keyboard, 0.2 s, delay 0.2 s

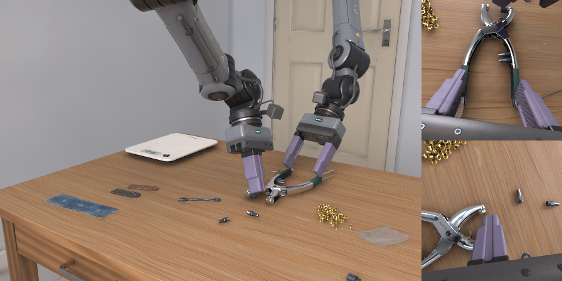R 90 334 850, 13 88 -47, -69 -26 -68, 0. L 206 330 968, -49 74 -47, -70 0 72, 72. Base. Camera 366, 0 27 96, 100 1 0

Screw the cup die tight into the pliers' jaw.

R> d6 f2 w6
